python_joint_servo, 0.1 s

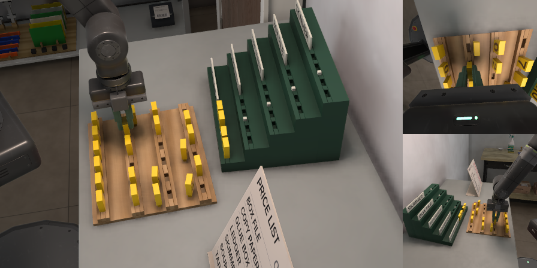R joints 22 38 115 1 28 -89, 354 -190 61, 0 1 -100, 91 -40 -1, 11. Torso joints 527. Base. Camera 49 -1020 901, 36 60 -72, 82 -57 -6
arm.servo_j([0.387, 0.659, 2.007, 0.009, 0.480, -1.550])
arm.gripper.move(0.011)
torso.move(0.527)
base.move(0.000, 0.000, 0.000)

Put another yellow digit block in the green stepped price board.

arm.servo_j([0.389, 0.602, 1.979, 0.008, 0.565, -1.550])
arm.gripper.move(0.000)
